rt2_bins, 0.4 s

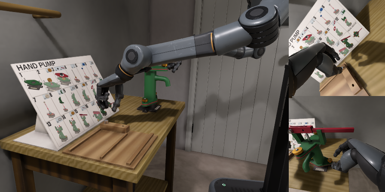R 488 -101 172, 24 59 -77, 93 -38 0, 10, tips 17 28 123, 25 65 125, 6 44 75, -13 40 67. L 696 290 83, 10 6 -99, -93 37 -7, 24, tips 17 -26 124, 25 -67 125, 6 -67 124, -13 -41 66. Base. Camera 472 1016 326, 13 -96 -26, -99 -14 1

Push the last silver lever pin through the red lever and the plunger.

0 128 128 128 128 128 128 228 128 128 128 128 128 128 128 128 128 128 128 128 135 135 113 117 147 138 190 128 128 128 128 128 128 128 128 128 128 128 128 128 128 128
